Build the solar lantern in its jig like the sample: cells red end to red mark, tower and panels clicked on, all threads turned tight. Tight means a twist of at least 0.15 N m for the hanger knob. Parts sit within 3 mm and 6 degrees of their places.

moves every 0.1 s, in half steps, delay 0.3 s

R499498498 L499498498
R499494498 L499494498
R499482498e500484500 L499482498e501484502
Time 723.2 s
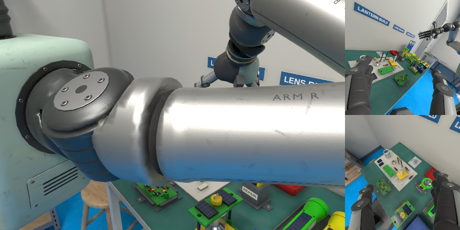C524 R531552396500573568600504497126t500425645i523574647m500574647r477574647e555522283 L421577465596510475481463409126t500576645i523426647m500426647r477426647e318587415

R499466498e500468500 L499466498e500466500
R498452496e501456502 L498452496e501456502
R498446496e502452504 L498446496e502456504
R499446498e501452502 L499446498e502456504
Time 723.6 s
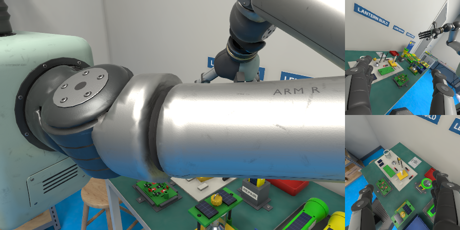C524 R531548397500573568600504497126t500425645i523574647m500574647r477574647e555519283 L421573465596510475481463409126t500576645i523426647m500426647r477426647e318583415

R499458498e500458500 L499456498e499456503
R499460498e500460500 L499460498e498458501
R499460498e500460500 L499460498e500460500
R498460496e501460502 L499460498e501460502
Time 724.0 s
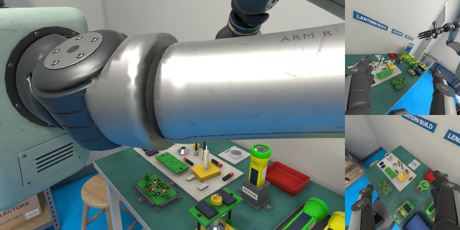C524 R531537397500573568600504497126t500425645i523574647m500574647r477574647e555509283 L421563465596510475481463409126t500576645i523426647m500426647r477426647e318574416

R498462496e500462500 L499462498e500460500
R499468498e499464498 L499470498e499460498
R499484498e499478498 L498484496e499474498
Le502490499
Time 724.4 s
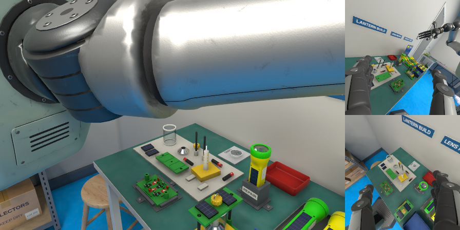C524 R531529396500573568600504497126t500425645i523574647m500574647r477574647e555500283 L421554465596510475481463409126t500576645i523426647m500426647r477426647e318565415

hold
hold
hold
hold
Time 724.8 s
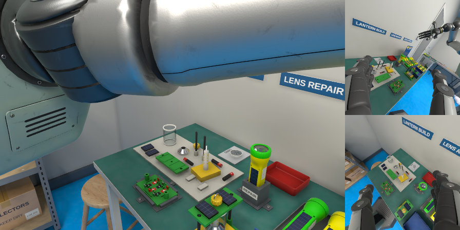C524 R531527397500573568600504497126t500425645i523574647m500574647r477574647e555497283 L421553465596510475481463409126t500576645i523426647m500426647r477426647e318562415

B499501496
B498505489
B496509479
L497498499 B495512470
B493516461
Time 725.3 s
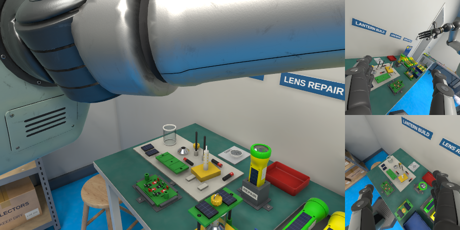C524 R531527395500573568600504495126t500425645i523574647m500574647r477574647e553497281 L422552465596510474479463410126t500576645i523426647m500426647r477426647e319562417

B492520453
B491523445
B490525438
B490528433
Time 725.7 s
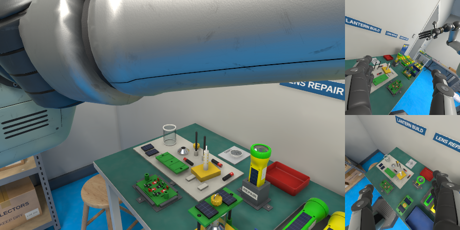C524 R529527384508573568599504484126t500425645i523574647m500574647r477574647e539497268 L429552466592510463469463412126t500576645i523426647m500426647r477426647e321562429

B489530427
B488532423
B488532422
B488533420
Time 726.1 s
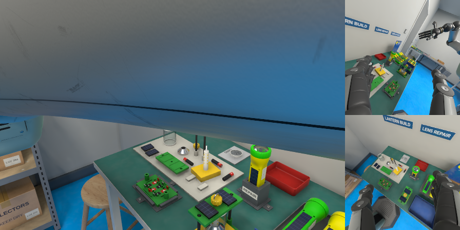C524 R524527365522573565593504464126t500425645i523574647m500574647r477574647e510497250 L442552465583510445452463421126t500576645i523426647m500426647r477426647e329562452

B488533420
B487534419
B488533421
B488531425
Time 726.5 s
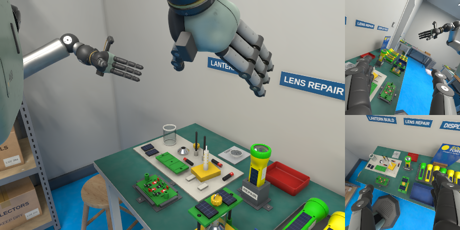C524 R513527345537573558582504443126t500425645i523574647m500574647r477574647e471497236 L457552462568510427434463434126t500576645i523426647m500426647r477426647e345562476

B489530428
B489527433
B490526437
B491522445
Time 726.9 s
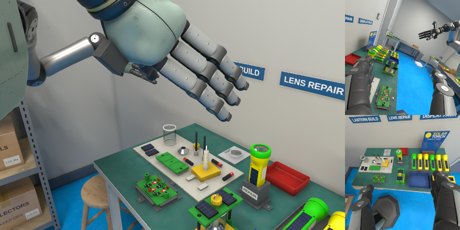C524 R498527329549573548567504426126t500425645i523574647m500574647r477574647e433497232 L470552455549510413421463451126t500576645i523426647m500426647r477426647e364562494

B492519452
B494516461
B495513470
B496509479
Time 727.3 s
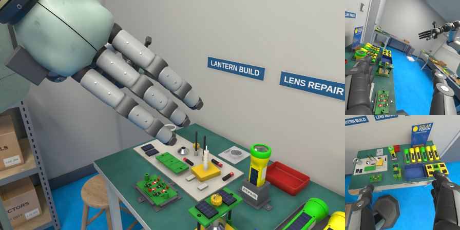C524 R484527319556573539553504415126t500425645i523574647m500574647r477574647e403497234 L479552448533510406414463465126t500576645i523426647m500426647r477426647e381562505

B498504488
hold
hold
hold
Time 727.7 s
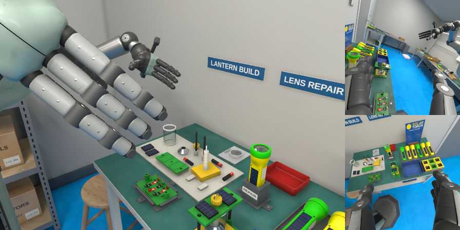C524 R479527316559573535547504412126t500425645i523574647m500574647r477574647e392497237 L482552445527510404412463471126t500576645i523426647m500426647r477426647e388562508

hold
hold
hold
L499500498
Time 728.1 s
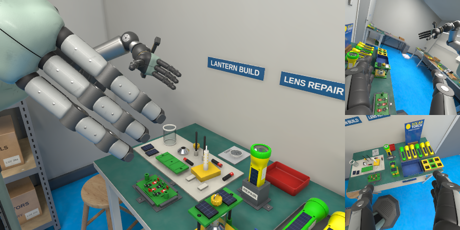C524 R479527315559573535547504412126t500425645i523574647m500574647r477574647e392497237 L483552444527510404412463471126t500576645i523426647m500426647r477426647e388562508

L503504492504500498500
L508510485506502495500
L513516476509502491500e520504499
L517522471513502489500e525508497
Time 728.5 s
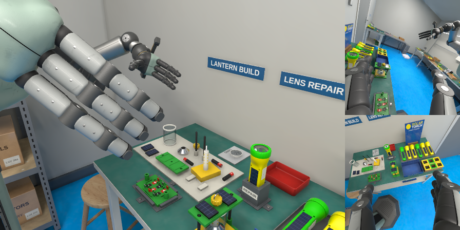C524 R479527315559573535547504412126t500425645i523574647m500574647r477574647e392497237 L483553444527511404412463471126t500576645i523426647m500426647r477426647e388562508

L520528463516502488500e532508497
L524534454521504483500e538504499
L526540449525506479500e543502501
L528544448529508477500e547500501
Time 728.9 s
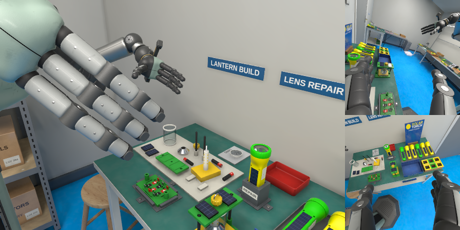C524 R479527315559573535547504412126t500425645i523574647m500574647r477574647e392497237 L487558438526517405409473470126t500576645i523426647m500426647r477426647e394563508

L525548447531508476500e550500498
L525550447535510472500e553498498
L523554448539512470500e555494499
L523556451542512468500
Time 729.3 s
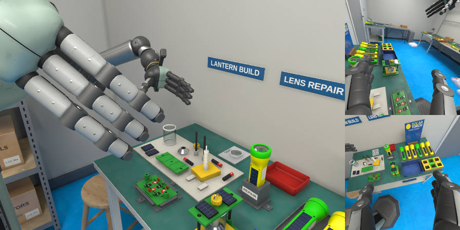C524 R479527315559573535547504412126t500425645i523574647m500574647r477574647e392497237 L493568427525532408404495472126t500576645i523426647m500426647r477426647e404563508

L522556458545514464500
L520556468547516464500
L520556477549518464500e555478499
L519554488551520464500e555472502
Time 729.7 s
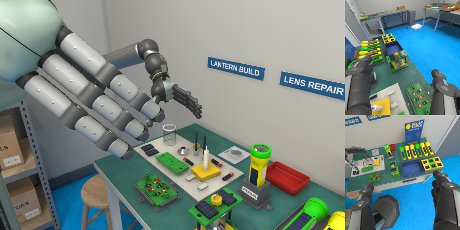C524 R479527315559573535547504412126t500425645i523574647m500574647r477574647e392497237 L499581416527552419404525485126t500576645i523426647m500426647r477426647e415561507

L518552500553520463500e550472502
L516548510552520465500e545474500
L516540519553520467500e543470501
L516534528553520467500e539470498
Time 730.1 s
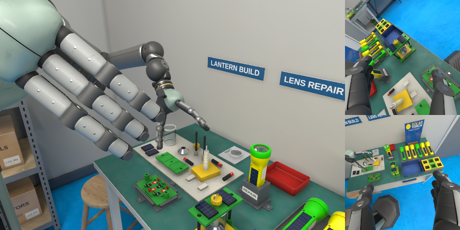C524 R479527315559573535547504412126t500425645i523574647m500574647r477574647e392497237 L504594414533571438415551513126t500576645i523426647m500426647r477426647e426556507

L517530534552520470500e534472501
L515524539549518473500e531472500
L515518544548518476500e527472500
L513512545545516478500e521476498
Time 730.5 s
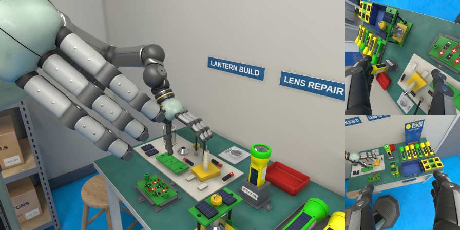C524 R479527315559573535547504412126t500425645i523574647m500574647r477574647e392497237 L508602420544582463433558547126t500576645i523426647m500426647r477426647e434550508

L511508541540514482500e519478502
L508504538535512485500e516480501
L507500537531510487500e513482503
L503500530526508489500e509488500
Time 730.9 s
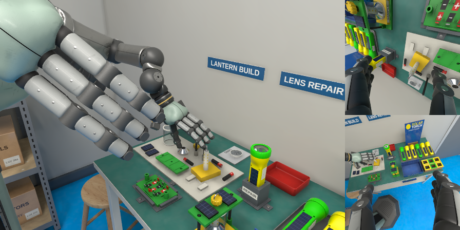C524 R479527315559573535547504412126t500425645i523574647m500574647r477574647e392497237 L512605430554583485449547572126t500576645i523426647m500426647r477426647e439544509

L503498525521506492500e508492498
L503498519513504496500e506494499
L500498509507502496500e504498498
L499498503e501500497
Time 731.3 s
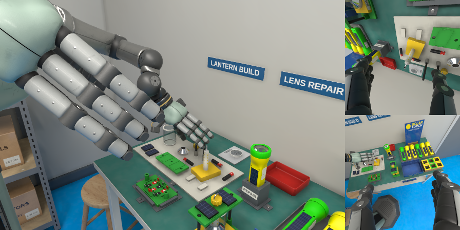C524 R479527315559573535547504412126t500425645i523574647m500574647r477574647e392497237 L514605437561580497457535583126t500576645i523426647m500426647r477426647e441541509

Le501500497
hold
hold
hold
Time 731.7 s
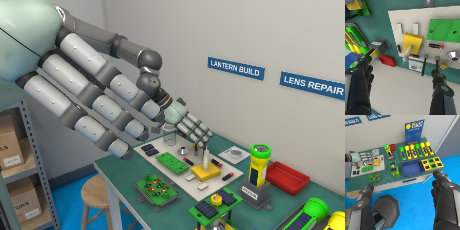C524 R479527315559573535547504412126t500425645i523574647m500574647r477574647e392497237 L514605438562579499459533585126t500576645i523426647m500426647r477426647e441540509

hold
hold
L496496502
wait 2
L497500499
hold
Li500498499r500498499
Li500491496r500491496
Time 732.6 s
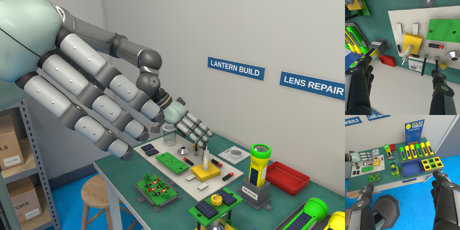C524 R479527315559573535547504412126t500425645i523574647m500574647r477574647e392497237 L514605438562579499459533585126t500576645i523426647m500426647r477426647e441540510

Li500483491r500483491
Li500481489r500481489
Li500480487r500480487
Li500486490r500486490
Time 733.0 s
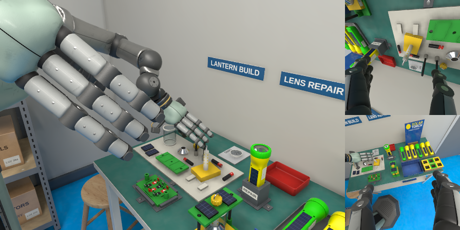C524 R479527315559573535547504412126t500425645i523574647m500574647r477574647e392497237 L514605438562579499459533585126t500576645i523418643m500426647r477418643e441540509

hold
hold
Li500498498r500498498
L504502500501504502500t500496500m500504500
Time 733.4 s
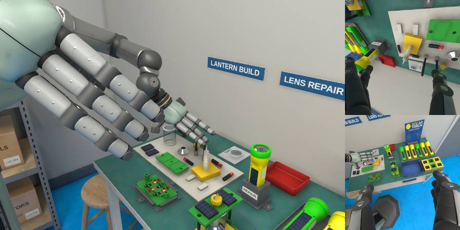C524 R479527315559573535547504412126t500425645i523574647m500574647r477574647e392497237 L514605438562579499459533585126t500576645i523399631m500426647r477399631e441540509

L515510499499512503500t500493500m500507500
L527520496500522504500t500490500m500510500
L536526496504534507500t500490500m500510500
L540526496504542509500t500491500m500510500
L540526496507548510500t500492500m500511500
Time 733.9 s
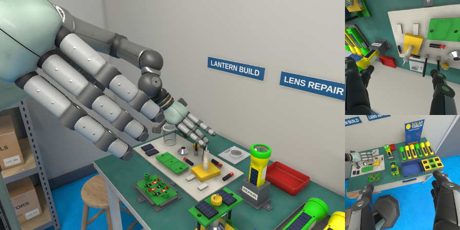C524 R479527315559573535547504412126t500425645i523574647m500574647r477574647e392497237 L516607438560580496463532587121t500571645i523400631m500432647r477400631e440539510

L538526495511550513500t500494500m500511500
L538524495514548515500t500494500m500511500
L535522494515546517500t500494499m500511500
L533522495517546516500t500493499m500511500
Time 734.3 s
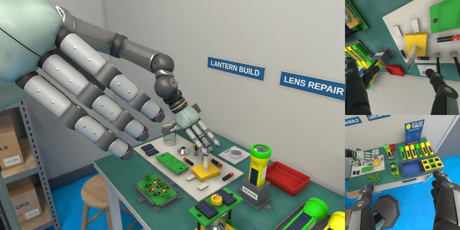C524 R479527315559573535547504412126t500425645i523574647m500574647r477574647e392497237 L525614436550585482491526596098t500560646i523400631m500444647r477400631e444540507

L531522496520546517500t500492499m500511500
L530522494520544519500t500491500m500505500
L530524492520544519500t500491500m500505500
L530526492522542518500t500491500
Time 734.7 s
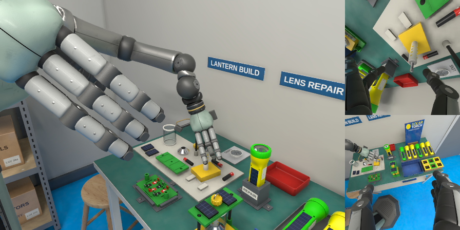C524 R479527315559573535547504412126t500425645i523574647m500574647r477574647e392497237 L532619435532592478523515596078t500553645i523400631m500457647r477400631e456542497

L530528494523542520500t500491500
L530532492523542520500t500499500i500498498m500507499r500498498
L523534493521538516500t500487498i500501500m500524494r500501500e562472373
L516532496518530513500t500498500i500498498m500499500r500498498e548474376
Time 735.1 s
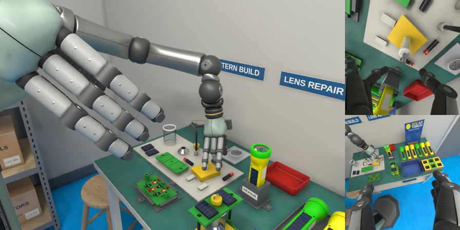C524 R479527315559573535547504412126t500425645i523574647m500574647r477574647e392497237 L539625434512598486552506585064t500544645i523400631m500463647r477400631e471540477

L514528502514524511500t500497500i500496496r500496496e533484368
L508528503510518506500i500496496r500496496
L505526502505510502500i500496496r500496496
L497520504503504501500
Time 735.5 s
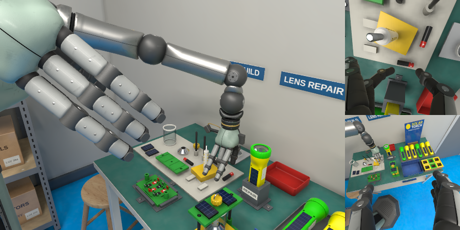C524 R479527315559573535547504412126t500425645i523574647m500574647r477574647e392497237 L544633432497600498572503570046t500537645i523402633m500473645r477402633e482535451

Li500496496r500496496
hold
hold
hold
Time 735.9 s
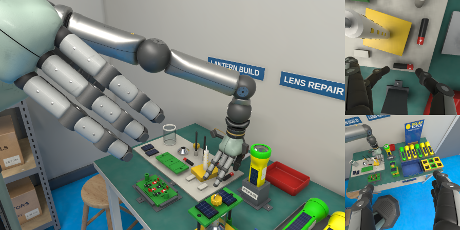C524 R479527315559573535547504412126t500425645i523574647m500574647r477574647e392497237 L545638432494600502577503564056t500538645i523402633m500464647r477402633e482537435

Li500496496r500496496
L495500503502498499500
L493506504502496499500e498504501
L491510504502496499500i500493494r500494494e497506499
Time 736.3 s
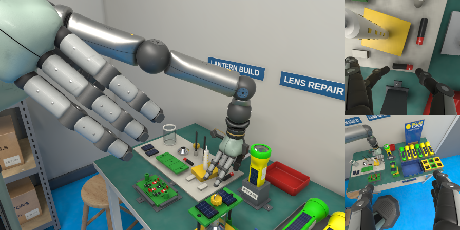C524 R479527315559573535547504412126t500425645i523574647m500574647r477574647e392497237 L546638432495600502576502564057t500538645i523402633m500464647r477402633e482537435

L492510506e496508487
L494508501i500496496e495512476
L494508501r500496496e495512480
L494508501e496510487
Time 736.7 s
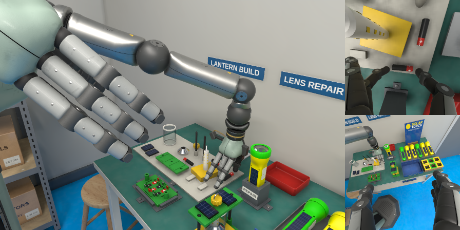C524 R479527315559573535547504412126t500425645i523574647m500574647r477574647e392497237 L545640433495600504575501566057t500538645i523400632m500464647r477402633e481538434

L494496501i500496497e500500500
Li500496496
hold
Li500499499r500496496
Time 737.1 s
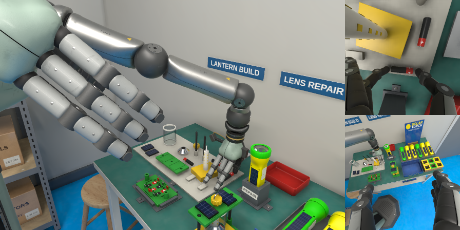C524 R478527315559573535547504412126t500425645i523574647m500574647r477574647e392497237 L546641433496600504575501566056t500537645i523401632m500464647r477401633e481540432

hold
Lt500501500
Lt500499500m500501500
Lt500496500m500505500
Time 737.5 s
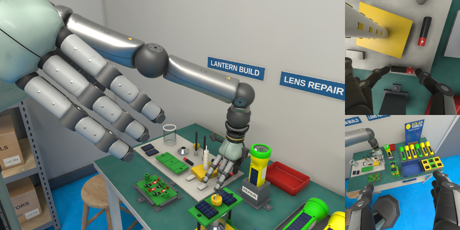C524 R479527315559573535547504412126t500425645i523574647m500574647r477574647e392497237 L546641433495600504575501566056t500537645i523397629m500464647r477402633e481539432

Lt500495500
Lt500495500m500505500
Lt500495500m500505500
Lt500495500m500505500
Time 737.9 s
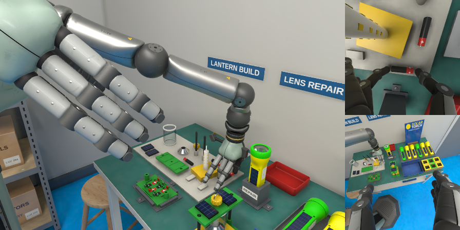C524 R479527315559573535547504412126t500425645i523574647m500574647r477574647e392497237 L546641433495600504575501566051t500536645i523397629m500467647r477402633e481539432

Lt500498499m500504499r500496496
Lt500495499i500505504m500509498r500498499
Li500506505r500502501
Lt500494499i500506505m500509498r500504503
Li500506505r500506505
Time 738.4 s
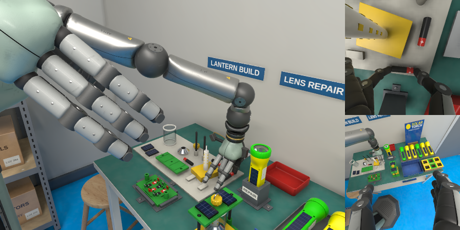C524 R479527315559573535547504412126t500425645i523574647m500574647r477574647e392497237 L546641433495600504575501566046t500534645i523398630m500469647r477402633e481539432

Li500506505r500507505
Lt500493499i500507505r500507504
Li500506504r500503502
Lr500504502
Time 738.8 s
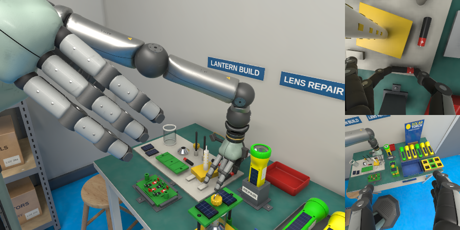C524 R479527315559573535547504412126t500425645i523574647m500574647r477574647e392497237 L546641433495600504575501566046t500534645i523405636m500470646r477407637e481539432

L490498503t500494499i500504502r500505503e503498514
L487490502e503488552
L493472504498500496500i500504502r500504502e507486577
L498462505i500504502r500503501e501482569
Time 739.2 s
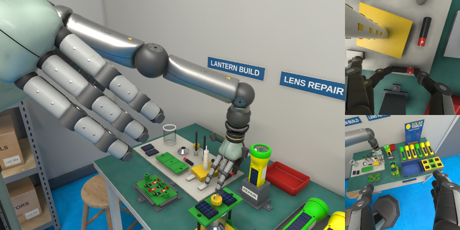C524 R479527315559573535547504412126t500425645i523574647m500574647r477574647e392497237 L545641433495600504575501566046t500533645i523412640m500470646r477413641e481539433

L493462504498500492500e499484579
L488460499498502487500e488486593
L487456500496502484500
R496500502 L487456497496502482500
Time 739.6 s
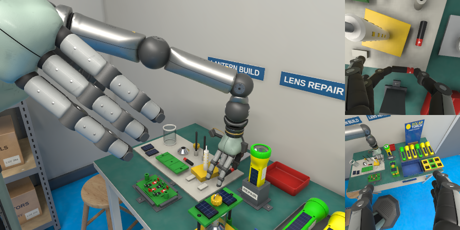C524 R479527315559573535547504412126t500425645i523574647m500574647r477574647e392497237 L545635433499600503575499566046t500533645i523416642m500470646r477418643e482535452

L488456499496500482500
L477452498495502480500
L462446496492504475500
L454442496491504469500
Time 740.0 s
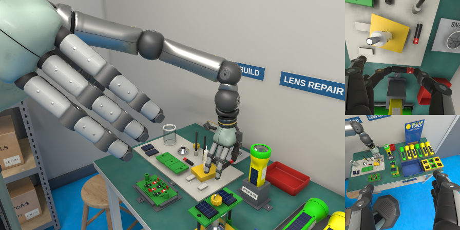C524 R479527315559573535547504412126t500425645i523574647m500574647r477574647e392497237 L543626433512599501575490566046t500533645i523417642m500470646r477418643e477533471

L437450495490504467500
L411466491489506468500
L388482486486508471500
L378504484486510480500
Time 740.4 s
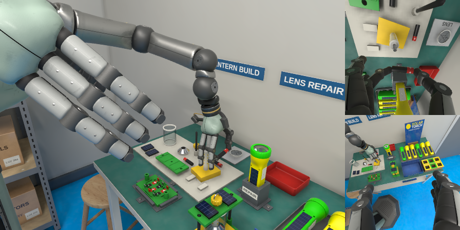C524 R479527315559573535547504412126t500425645i523574647m500574647r477574647e392497237 L534615432533594495573477565046t500533645i523417642m500470646r477418643e466531492

L378522484485510492500
L383532484487508506500
L386538487489508519500
L390544485490508529500
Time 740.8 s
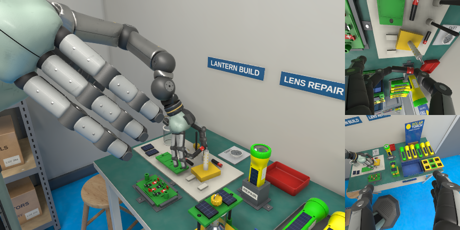C524 R478527315559573535547504412126t500425645i523574647m500574647r477574647e392497237 L510615429547587484573473563046t500533645i523417642m500470646r477418643e448531508

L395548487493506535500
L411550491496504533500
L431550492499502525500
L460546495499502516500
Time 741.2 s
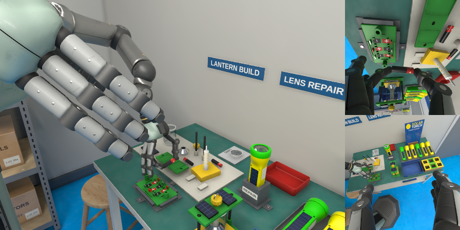C524 R479527315559573535547504412126t500425645i523574647m500574647r477574647e392497237 L486624426529593476579491561046t500533645i523417642m500470646r477418643e443533511

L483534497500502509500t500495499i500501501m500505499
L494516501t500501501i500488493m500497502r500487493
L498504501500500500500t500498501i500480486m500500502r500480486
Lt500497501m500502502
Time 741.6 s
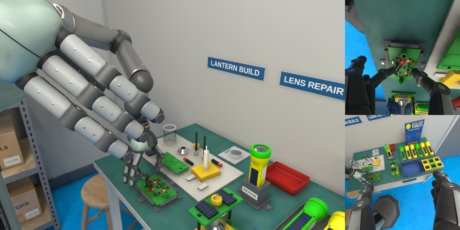C524 R479527315559573535547504412126t500425645i523574647m500574647r477574647e392497237 L476634425516596475580502560032t500528644i523417643m500478645r477418643e443537509

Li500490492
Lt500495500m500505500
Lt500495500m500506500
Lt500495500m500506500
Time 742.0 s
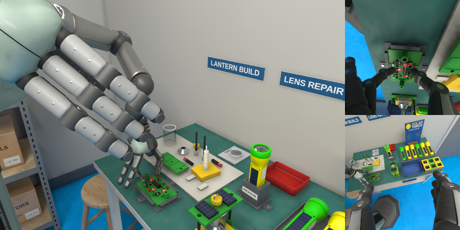C524 R479527315559573535547504412126t500425645i523574647m500574647r477574647e392497237 L476635425515596475580502560029t500526645i523398630m500479647r477402633e443538509

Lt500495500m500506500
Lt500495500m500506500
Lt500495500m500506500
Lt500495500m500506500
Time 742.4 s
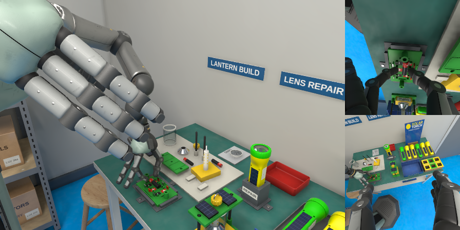C524 R479527315559573535547504412126t500425645i523574647m500574647r477574647e392497237 L476635425515596475580502560017t500520645i523397629m500485647r477402633e443538509

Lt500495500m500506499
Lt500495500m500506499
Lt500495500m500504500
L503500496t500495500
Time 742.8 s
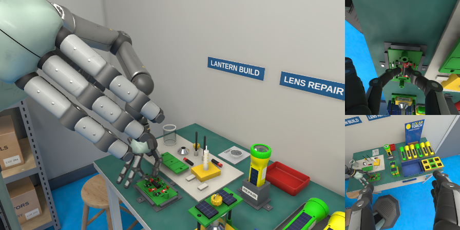C524 R479527315559573535547504412126t500425645i523574647m500574647r477574647e392497237 L476635425516596475580502560005t500515645i523397629m500492647r477402633e443538509

L508500494t500495500
L513500491t500495500
L515502490500498500500t500498499m500504498
L513504491t500497498i500502502m500507497r500497498
